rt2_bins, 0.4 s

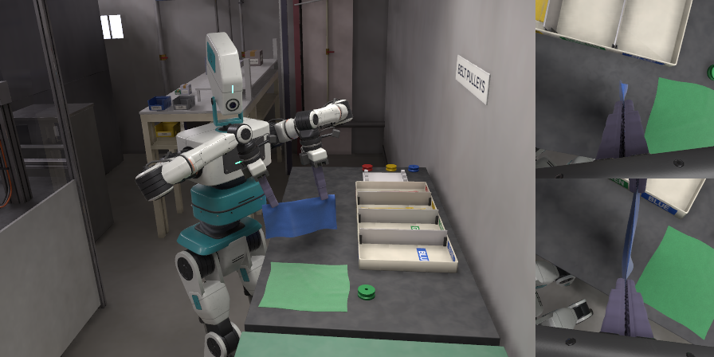R 366 -90 204, 20 30 -93, 84 -54 0, 2. L 457 56 203, 18 9 -98, 84 -54 10, 2. Base. Camera 1393 -1122 844, -66 66 -36, 72 70 -5

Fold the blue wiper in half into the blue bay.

0 129 129 128 127 129 130 245 128 129 128 128 128 128 246 128 128 120
